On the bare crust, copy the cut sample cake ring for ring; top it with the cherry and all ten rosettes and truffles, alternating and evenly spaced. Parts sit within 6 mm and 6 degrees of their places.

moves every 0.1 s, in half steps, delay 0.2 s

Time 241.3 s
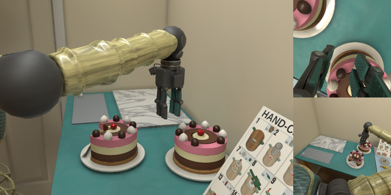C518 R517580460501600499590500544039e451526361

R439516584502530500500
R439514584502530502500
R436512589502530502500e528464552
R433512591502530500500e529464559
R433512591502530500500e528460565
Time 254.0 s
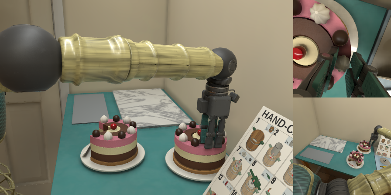C518 R551591427500600500519500402024e450519362

R497498504500500500511
R498496502
R498484502
R495466503
R494440509
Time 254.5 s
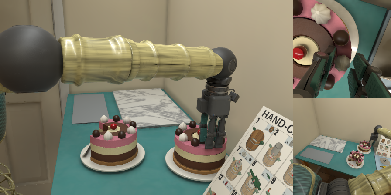C518 R550590427499600500519500402035e450518362

R490424518498500500540
R477430542498500500540
R462446568500500500533
R455466583
R452482588
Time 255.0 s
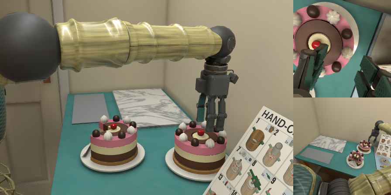C518 R547574433500600500519500402080e449511364

R451488592
R453488593
R454490589
R455492585
R461492576
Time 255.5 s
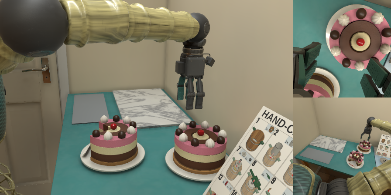C518 R534569458500600500519500402080e451501373

R467496565
R474498552
R477494546
R481492537500500500500
R485496524
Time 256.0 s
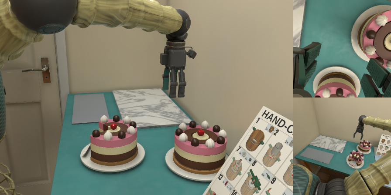C518 R525567476500600500519500402080e454494381

R494500511
R500500502
hold
hold
hold
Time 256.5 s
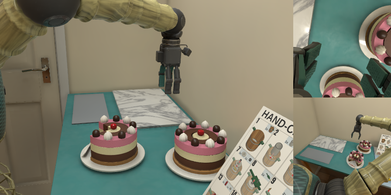C518 R523566481500600500519500402080e454493383

hold
R500500498
R503500496
hold
R500500500
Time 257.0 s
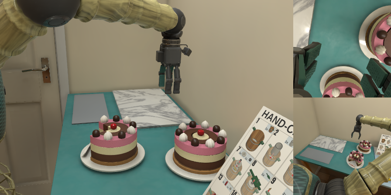C518 R523566480500600500519500402080e454493383

hold
R498500500
hold
hold
hold
hold
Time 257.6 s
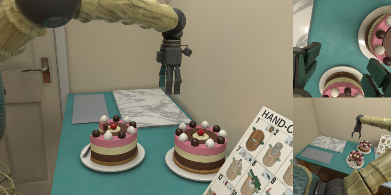C518 R523566480500600500519500402080e454493383

hold
hold
hold
hold
hold
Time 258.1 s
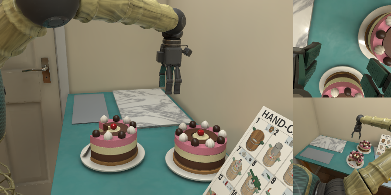C518 R523566480500600500519500402080e454493383

hold
hold
hold
hold
hold
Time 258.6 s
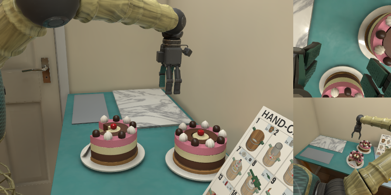C518 R523566480500600500519500402080e454493383

done
